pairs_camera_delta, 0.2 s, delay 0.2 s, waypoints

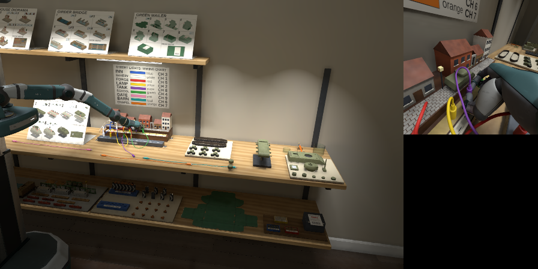R -475 -27 2243, -3 57 82, 99 -10 10, 1, tips 18 35 107, 20 58 108, 6 45 63. Base. Camera 822, 4 -94 -35

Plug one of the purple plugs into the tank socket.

position x=+0 y=+8 z=+3 rotation rx=+0.0 ry=-0.1 rz=+0.6 grip=-1 thumb thumb_x=+3 thumb_y=+19 thumb_z=-11 index index_x=+2 index_y=-16 index_z=-11 middle middle_x=+0 middle_y=+0 middle_z=+0 | base forward=+0 left=+0 turn_left=+0.0
